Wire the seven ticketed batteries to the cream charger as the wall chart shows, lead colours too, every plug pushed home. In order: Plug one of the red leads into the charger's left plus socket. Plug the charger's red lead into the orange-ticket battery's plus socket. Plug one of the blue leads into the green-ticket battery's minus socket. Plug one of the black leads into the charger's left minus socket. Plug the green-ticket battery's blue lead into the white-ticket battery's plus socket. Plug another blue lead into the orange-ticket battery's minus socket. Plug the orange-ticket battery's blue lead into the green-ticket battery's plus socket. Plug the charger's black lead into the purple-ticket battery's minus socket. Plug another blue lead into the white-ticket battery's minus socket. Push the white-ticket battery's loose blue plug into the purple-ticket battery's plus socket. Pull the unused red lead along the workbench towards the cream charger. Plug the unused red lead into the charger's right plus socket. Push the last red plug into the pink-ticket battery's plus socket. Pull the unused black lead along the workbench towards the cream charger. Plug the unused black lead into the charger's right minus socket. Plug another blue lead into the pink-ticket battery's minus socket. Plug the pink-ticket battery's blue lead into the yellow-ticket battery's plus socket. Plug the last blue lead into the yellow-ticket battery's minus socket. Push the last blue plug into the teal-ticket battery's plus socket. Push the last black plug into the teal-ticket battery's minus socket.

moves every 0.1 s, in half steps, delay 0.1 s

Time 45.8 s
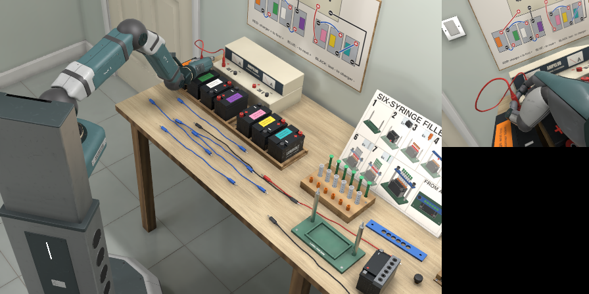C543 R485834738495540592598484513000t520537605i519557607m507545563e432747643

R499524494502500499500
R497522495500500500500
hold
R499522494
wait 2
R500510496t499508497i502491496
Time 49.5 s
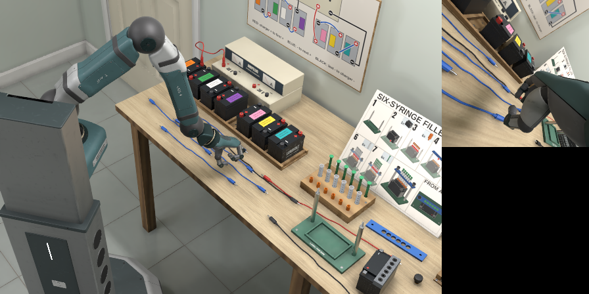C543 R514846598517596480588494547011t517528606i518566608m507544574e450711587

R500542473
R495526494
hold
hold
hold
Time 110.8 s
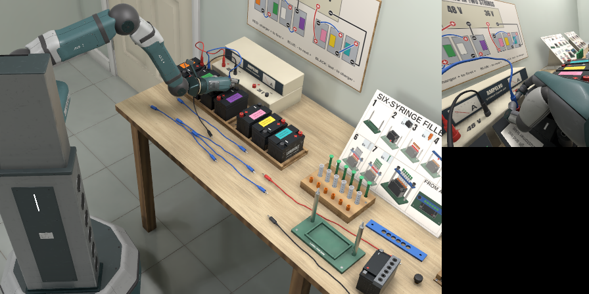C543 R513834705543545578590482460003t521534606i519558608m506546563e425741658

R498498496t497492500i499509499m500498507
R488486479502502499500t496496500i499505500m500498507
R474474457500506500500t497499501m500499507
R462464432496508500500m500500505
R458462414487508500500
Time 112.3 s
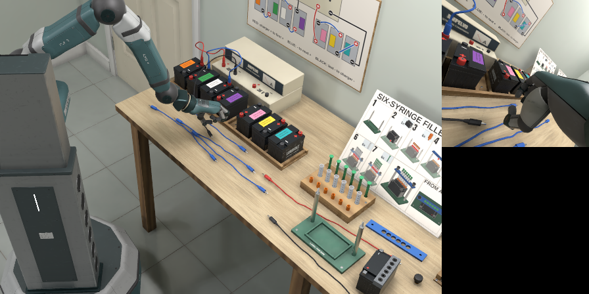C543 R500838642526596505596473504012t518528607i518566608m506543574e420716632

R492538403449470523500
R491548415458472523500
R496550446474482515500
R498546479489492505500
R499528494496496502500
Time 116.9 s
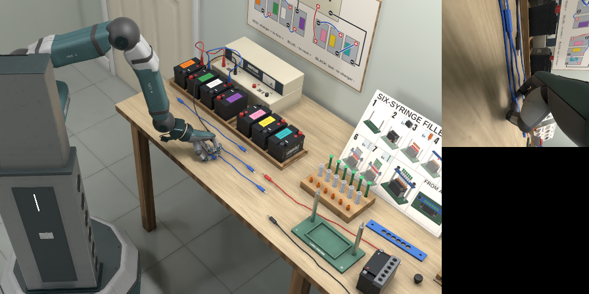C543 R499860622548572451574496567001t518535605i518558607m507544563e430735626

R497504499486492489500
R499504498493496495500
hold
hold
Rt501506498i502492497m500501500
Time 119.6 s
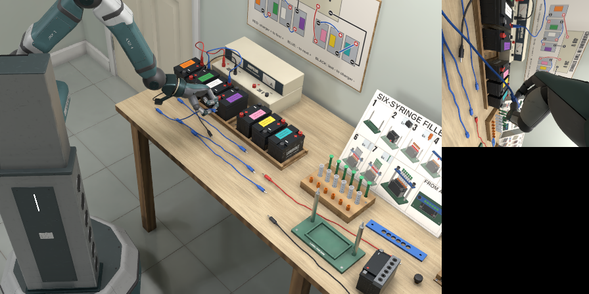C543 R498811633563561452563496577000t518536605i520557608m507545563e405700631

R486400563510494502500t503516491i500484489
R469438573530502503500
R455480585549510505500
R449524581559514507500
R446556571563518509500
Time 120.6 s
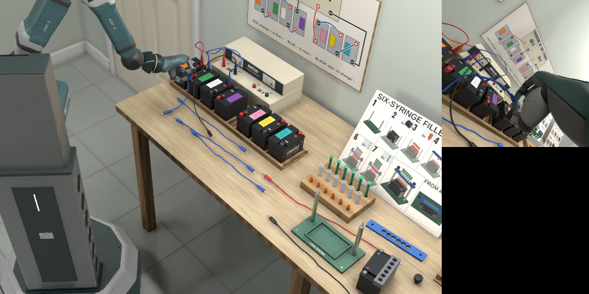C543 R475809671550587506577453543000t517536605i518557608m507545563e396695641

R456560569563514520500
R468548571562512523500
R481534574562512523500
R492518578562512525500
R503504583560512526500
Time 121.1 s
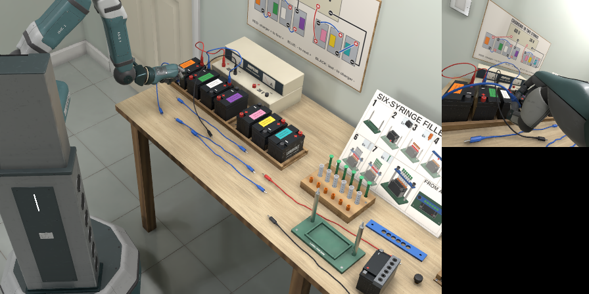C543 R464824691536578551590457503000t517536605i518557608m507545563e407709655

R513496585561510528500
R520492586559510529500
R521494583557510530500
R519504575552510528500
R513522549534506519500
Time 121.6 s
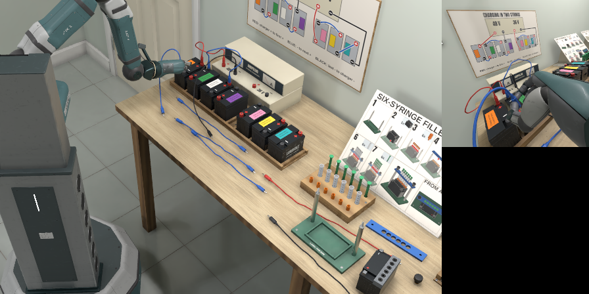C543 R467822716525548584597490477000t517536605i518557608m507545563e408717665

R506536521515502508500
R502526504
Rt503512494i503487492m500500499
Rt503508497i502491495
Rt502506498i501493496
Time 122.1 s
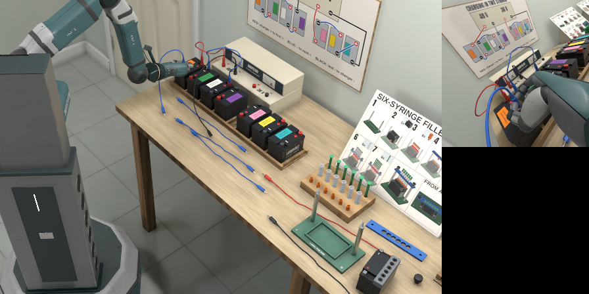C543 R468827723524536590596502474000t517536605i518557608m507545563e411725670

R500500500t502507497
hold
hold
hold
hold
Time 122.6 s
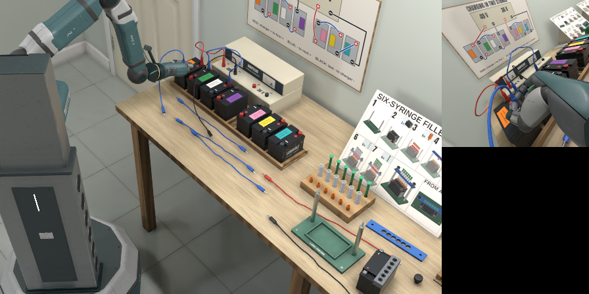C543 R468827723524536590597502474000t518536606i518557608m507545562e411725670

hold
hold
hold
hold
R500506500488496499500
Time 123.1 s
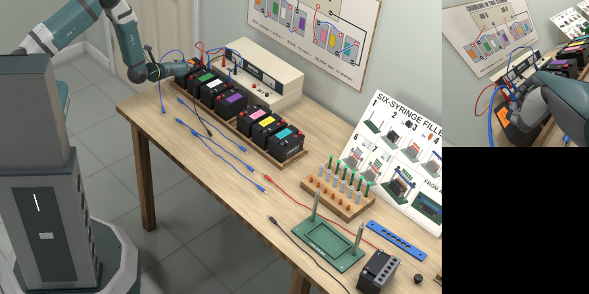C543 R468827723524537590597502474000t518536606i518557608m507545562e411725670

R502512499479494497500
R502512499483496497500
R500508500
R500506500
R499506498500500500500
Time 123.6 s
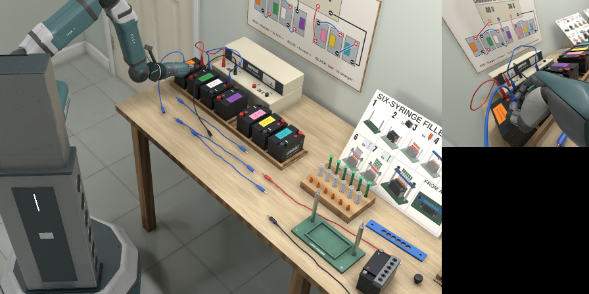C543 R468830723521546586597498477000t518536606i518557608m507545562e411724670

R499508498
R500508500
hold
Rt500509496i502490494m500500501
Rt501511495i503488493
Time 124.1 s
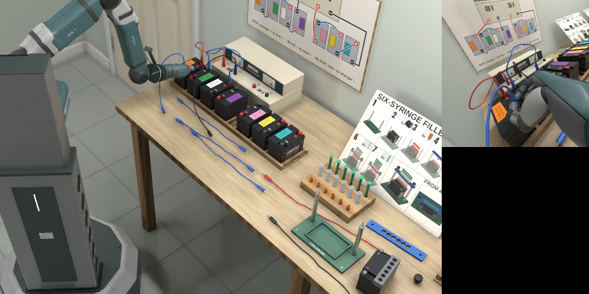C543 R468832723522546586597498477000t519536606i518557608m507545562e411726670

Rt501512494i503487492
Rt502514492i503486490
Rt502516491i502485489
Ri504484489
hold
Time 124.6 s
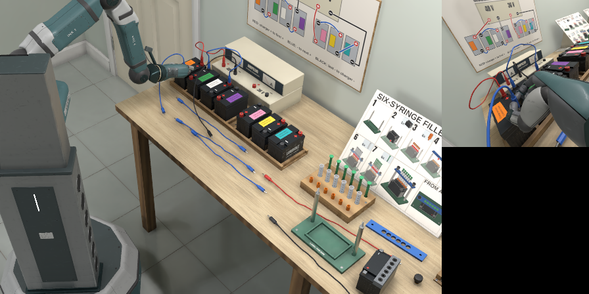C543 R468832723522546586597498477000t518536606i518557608m507545563e411726670

R497504499498498496500
R497508499495496489500
R497512499494496487500
R497514499495496489500
R499516498497498490500
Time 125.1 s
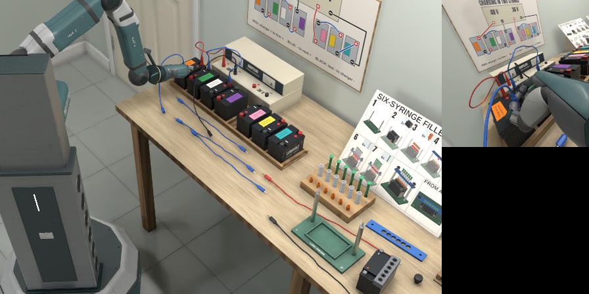C543 R468833723523547586597491479000t519536605i518557608m507545563e412728671

R497518499498498492500
R497522499497498495500
R496526497498498496500
R496522497499500498500
R496518497
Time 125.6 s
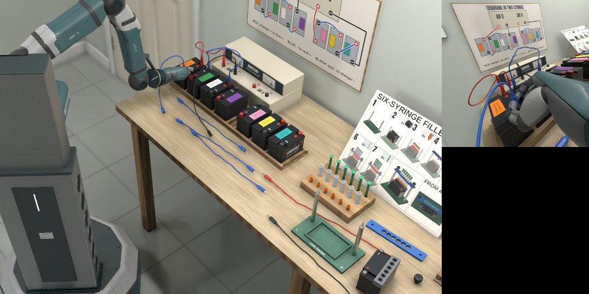C543 R468835723525546585597483481000t521537605i519557608m507545563e414732672

hold
hold
R497506499t498510495i502489494
R500498500500500500500t499502499i500497499
R500498500t500498500i500501500
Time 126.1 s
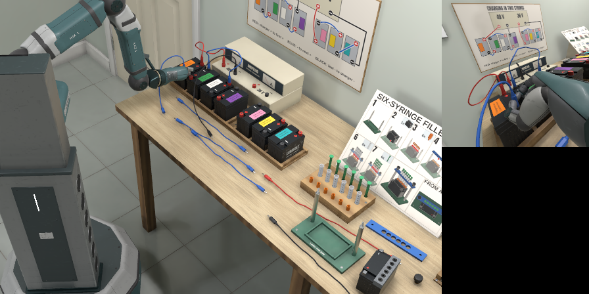C543 R468835723525546585597483481000t521537605i518557608m507545563e414732672

Rt501496501i500503500
R500500500t500493500i499507499m500500501
R498496496t498493500i499508499m500499505
R493484477500504500500t497495501m500500506
R485472452497506499500t497498501i500502500m500500506
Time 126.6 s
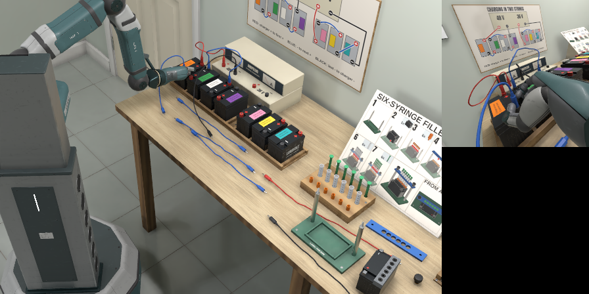C543 R468834722525546585597482481011t521529605i518565607m507544566e414732672

R472476429480504501500m500500506
R462492418462500503500t498500500m500499505
R459514422445492505500
R461532430435484508500
R462542436434478510500m500500501
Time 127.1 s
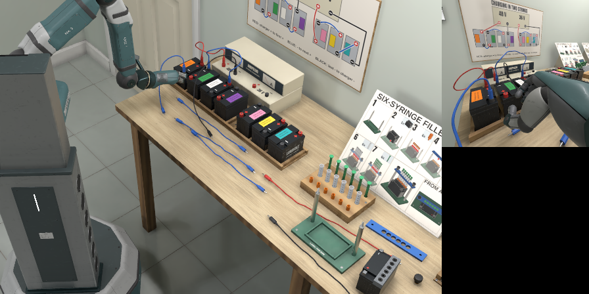C543 R460834701523572566597479489012t517528606i518566607m507544573e411718663

R463544438437474513500
R467550443441472516500
R473558449447470515500
R485558470463476511500
R494550487479484508500
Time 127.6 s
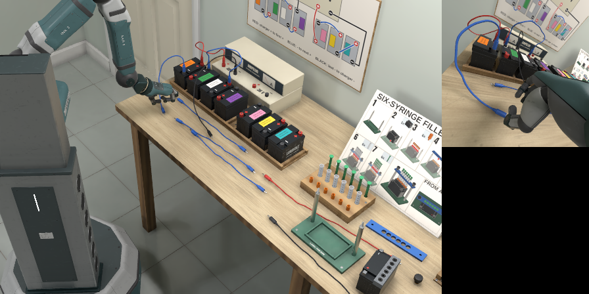C543 R450849685503597522597492523012t517528606i518566607m507544574e410713657

R501530497491492504500
hold
R500500500
hold
R499502503t500501500
R497514513500496500500t500502500i500498500m500500499
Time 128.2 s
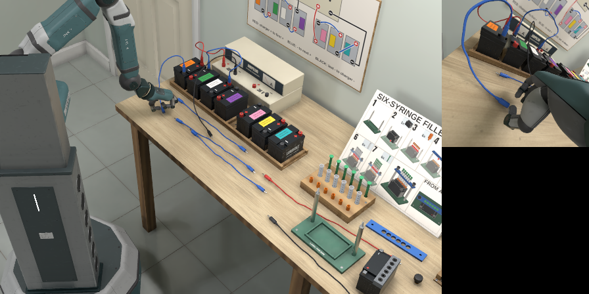C543 R450854684499599516596496528012t517528606i518566607m507544574e412717658

R494528523500494500500m499500500
R495534521500494500500
R497530513t500503500i500496500m500500501
R498518505t500503500i500496500
Rt500503500i500495500
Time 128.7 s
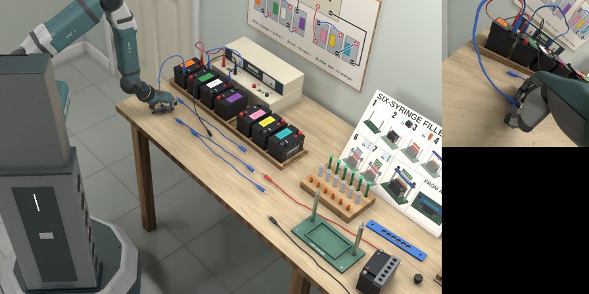C543 R449861688498599516595497531008t517530606i518564607m506543574e415723662

Rt500502501i500495500
Rt500502501i500495500
Rt500502501i500495500
Rt500498501i500499500
Rt500501500i500499499m500500499
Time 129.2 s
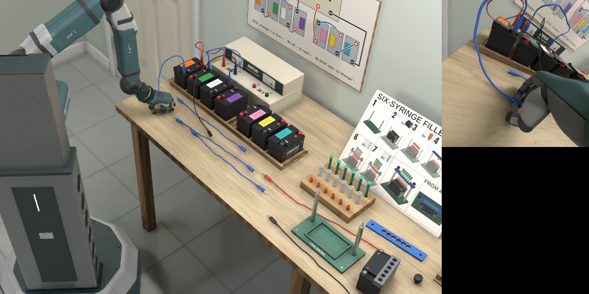C543 R448861688498599516595497532002t517533606i518557608m506543574e415723662

Rt501503499i501497498m500500497
Rt501505499i501496498
Ri501496498m500500497
Rt501504499i501494498m500500497
Rm500500497
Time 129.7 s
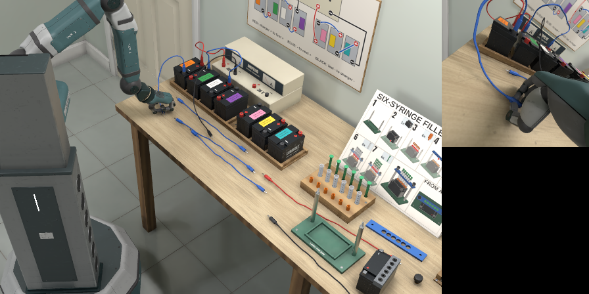C543 R448861688498599516595496531001t518535605i519557607m506544571e415723662

Rm500500497
hold
Rt500504499m500500497
R501502502497498499500
R501502502489486496500m500500497
R501502502480474492500
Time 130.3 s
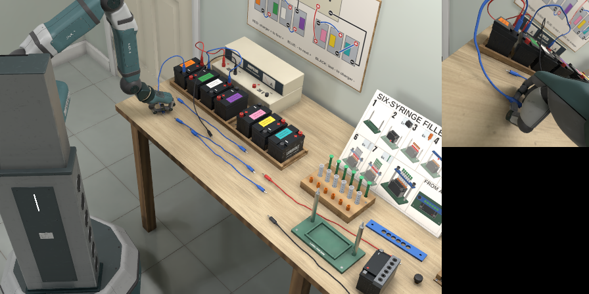C543 R448861688499599514594496534000t518535605i519556608m507544566e415723662

R501502502473462486500
R499502503469452482500m500501498
R498502501465444475500
R498502501464440469500
R496502500466442463500
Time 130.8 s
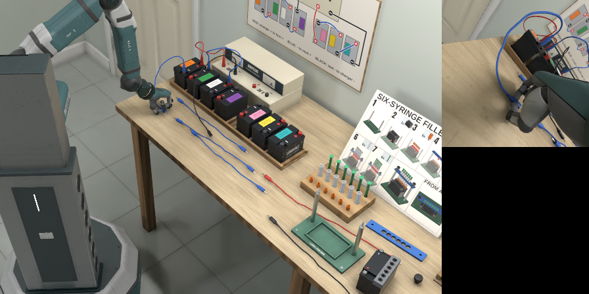C543 R449861687517598490571495570001t518535606i519556607m507545563e413722664

R496504500468444458500
R497504499473452455500
R497504499478460455500
R497506499481468458500
R497506499486474462500
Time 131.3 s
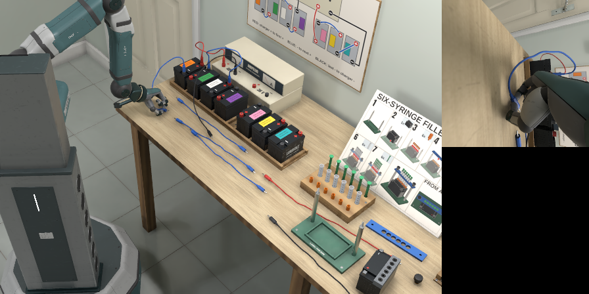C543 R450860688560578484531496595001t518535606i519556608m507545563e414728668

R497506499490482467500
R499506498494488474500
R499506498495492485500
hold
R501504497499500498500
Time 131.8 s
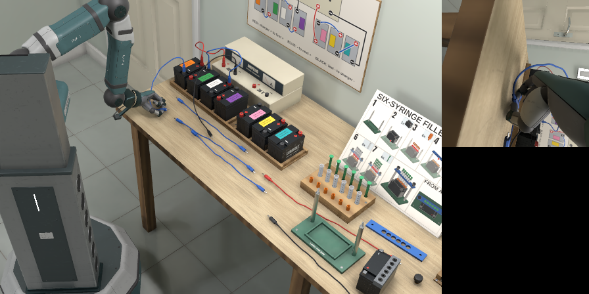C543 R451859688578562489517496598001t517535606i519557608m507545563e416737671

hold
hold
Rt501507497i501493497
R500500500500500500500t502512494i502488494m500500501
R502480499509506505500t503517490i503484490
R504456498518512509500
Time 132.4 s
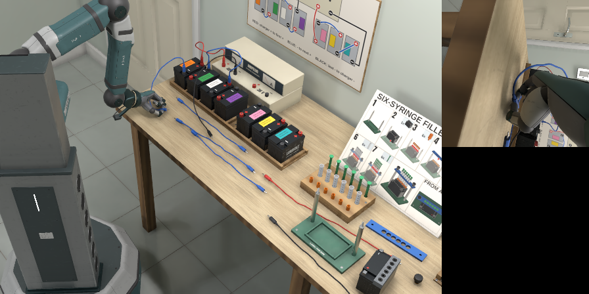C543 R451859688578562489518496598001t517535606i519556608m507545563e416737671

R508436503532520515500t502518490i503484490
R515426508545528523500m500500499
R522422514551532526500i503484490
R527422518553532525500
R529422519553532525500t503515492i503485491
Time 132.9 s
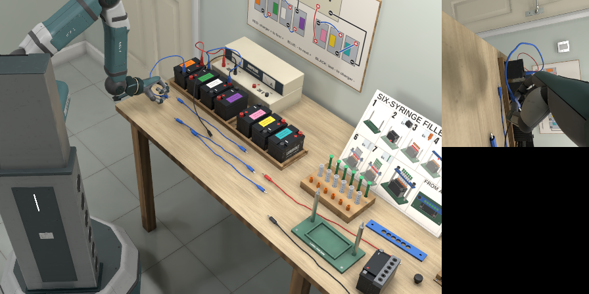C543 R453843690564577496541470586000t517536605i519556608m507545563e411720665

R532422520554530524500t503513493i502487492
R533422522554530524500t503514492i503486491
R533424522555528526500t503516491i503484490
R532426520557528525500t503517490i503483489
R532430520557528525500
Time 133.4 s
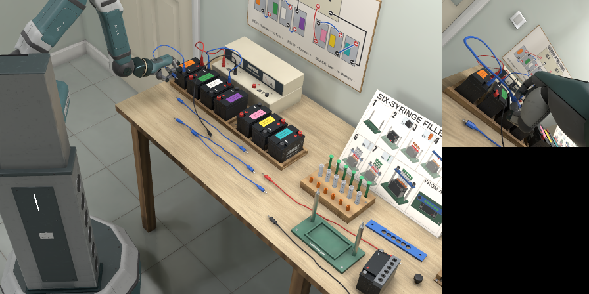C543 R461822697545586524572449548000t517536605i519556608m507545563e401705657

R530434521557526525500
R531438523557524525500
R530446521559524524500
R529458522559522524500
R523478524559520524500
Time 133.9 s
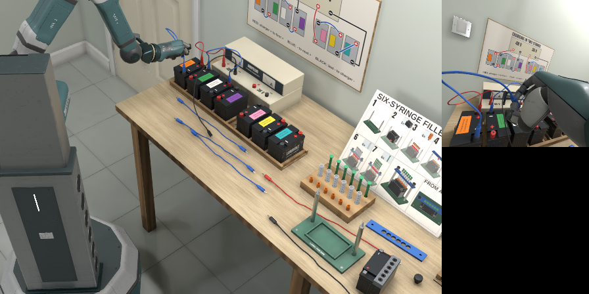C543 R469804704534573559590457501000t517536605i519556608m507545563e396698652

R519506524558518527500
R514554524553516525500
R510598524545512518500
R509604518528506511500
R510586511512502505500t503515492i503485491
